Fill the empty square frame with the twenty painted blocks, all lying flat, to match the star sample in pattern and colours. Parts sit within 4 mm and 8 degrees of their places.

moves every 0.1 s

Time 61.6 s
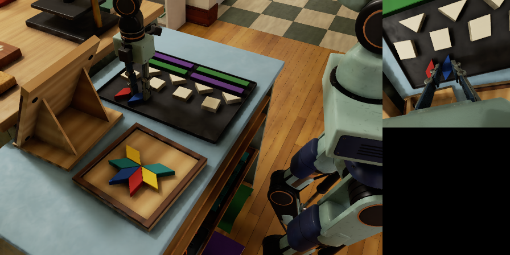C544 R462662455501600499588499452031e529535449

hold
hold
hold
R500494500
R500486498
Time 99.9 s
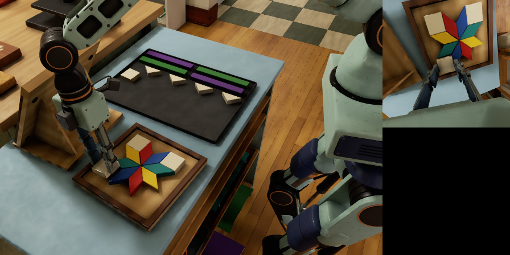C544 R450655381513599491582484445045e512540413

R500505500
R500505500
R500505500
R501505500
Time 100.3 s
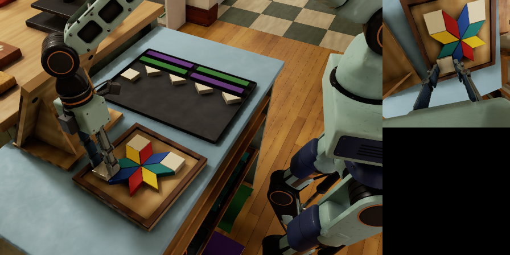C544 R450658381513599491582484445045e511542413

R502505501
R502504501
hold
R500501500
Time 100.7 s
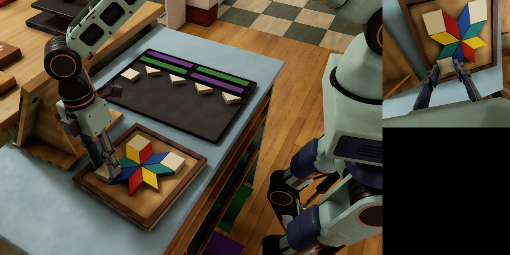C544 R450659381513599491582484445045e511542413

hold
hold
R500500500500500500515
R500500500500500500505
hold
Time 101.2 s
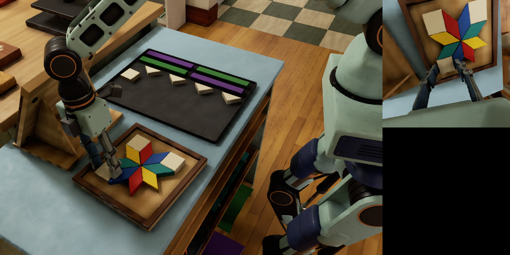C544 R450659381513599491582484445058e511542413

hold
hold
hold
hold
R502500499
